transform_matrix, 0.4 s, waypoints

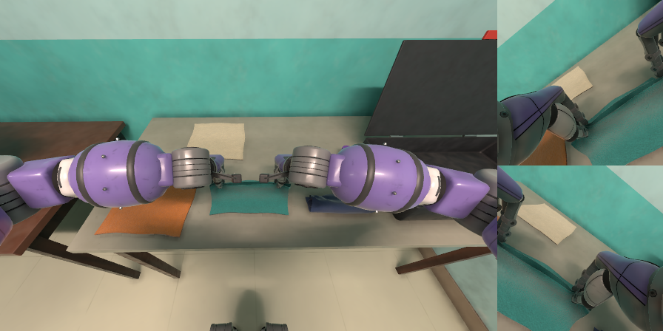R 470 -96 90, 1 0 -100, 100 1 1, 0, tips 16 34 125, 23 50 126, 7 49 126, -13 47 122. L 468 91 90, 2 0 -100, -100 -1 -2, 2, tips 16 -35 126, 23 -52 126, 5 -52 126, -13 -47 122. Base. Head 0 49. Camera 162 0 518, 66 0 -75, 0 -100 0
right matrix: -0.011 1.000 0.014 0.470 1.000 0.011 0.002 -0.096 0.001 0.014 -1.000 0.090; gripper: 0.000; thumb: 0.016 0.034 0.125; index: 0.023 0.050 0.126; middle: 0.007 0.049 0.126; ring: -0.013 0.047 0.122
left matrix: 0.012 -1.000 0.016 0.468 -1.000 -0.012 -0.002 0.091 0.002 -0.016 -1.000 0.090; gripper: 0.002; thumb: 0.016 -0.035 0.126; index: 0.023 -0.052 0.126; middle: 0.005 -0.052 0.126; ring: -0.013 -0.047 0.122
base: 0.000 0.000 0.000
head: 0.001 0.852

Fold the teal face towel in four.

right matrix: -0.007 1.000 0.008 0.485 1.000 0.007 0.001 -0.095 0.001 0.008 -1.000 0.126; thumb: 0.019 0.067 0.111; index: 0.018 0.031 0.116; middle: 0.005 0.039 0.120
left matrix: 0.005 -1.000 0.007 0.485 -1.000 -0.005 -0.002 0.091 0.002 -0.007 -1.000 0.126; gripper: 0.000; thumb: 0.019 -0.069 0.111; index: 0.019 -0.032 0.117; middle: 0.005 -0.043 0.120; ring: -0.013 -0.048 0.122
